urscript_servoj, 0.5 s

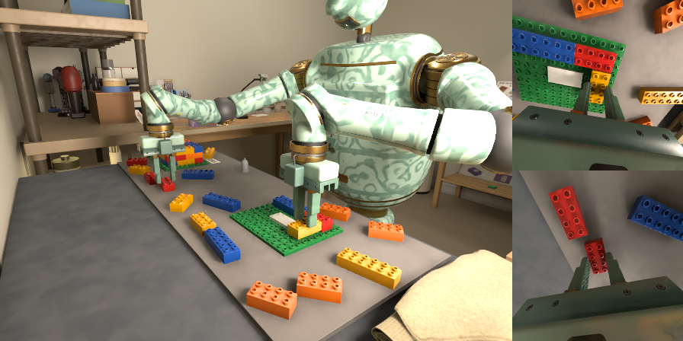R joints 77 25 -52 69 106 -130 -8, 625 -225 40, 0 1 -100, -100 6 0, 30. L joints 83 45 -74 111 118 -120 106, 483 197 52, 0 0 -100, -2 100 0, 24. Torso joints 230. Base. Camera 868 601 323, -53 -79 -30, -83 55 0
servoj([1.3476, 0.4443, -0.9162, 1.1985, 1.8443, -2.2636, -0.1423]) # right
rq_move(186) # right
servoj([1.4467, 0.7774, -1.2856, 1.9371, 2.0656, -2.0907, 1.8455]) # left
rq_move(198) # left
set_torso([0.230])
set_base([0.000, 0.000, 0.0000])

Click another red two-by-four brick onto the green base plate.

servoj([1.3469, 0.4374, -0.9152, 1.1855, 1.8341, -2.2583, -0.1602]) # right
rq_move(255) # right
servoj([1.4249, 0.7740, -1.2842, 1.9279, 2.0372, -2.0776, 1.8293]) # left
rq_move(255) # left
set_base([0.000, 0.000, 0.0001])
